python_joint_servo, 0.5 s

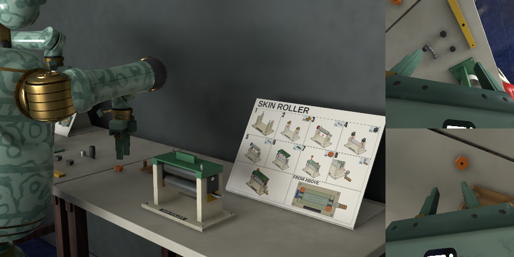R joints 106 1 -110 80 -105 85 -69, 484 39 74, -2 0 -100, 86 51 -2, 47. L joints 140 66 -117 124 143 -108 134, 400 298 233, 0 -1 -100, -71 70 -1, 110. Torso joints 272. Base. Camera -495 -1299 547, 68 70 -23, 71 -70 -1
right.servo_j([1.844, 0.024, -1.917, 1.403, -1.824, 1.490, -1.205])
right.gripper.move(0.047)
left.servo_j([2.436, 1.158, -2.042, 2.166, 2.489, -1.889, 2.337])
left.gripper.move(0.110)
torso.move(0.272)
base.move(0.000, 0.000, 0.000)

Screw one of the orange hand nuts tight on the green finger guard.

right.servo_j([1.778, -0.158, -1.932, 1.150, -1.809, 1.485, -1.356])
left.servo_j([2.436, 1.158, -2.041, 2.166, 2.490, -1.889, 2.337])
